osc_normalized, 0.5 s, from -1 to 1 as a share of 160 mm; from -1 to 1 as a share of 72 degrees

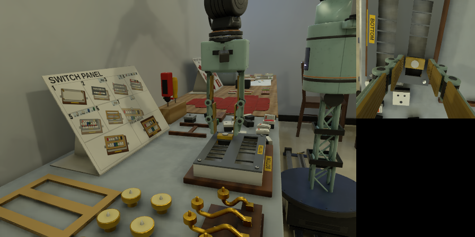R 418 838 92, 0 0 -100, 100 1 0, 54. Base. Camera 284 1505 304, 38 -89 -26, -92 -38 -5

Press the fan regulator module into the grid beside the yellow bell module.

[0.398, -0.551, 0.136, 0.000, 0.003, -0.014, 0.39, 0.000, 0.000, 0.000]
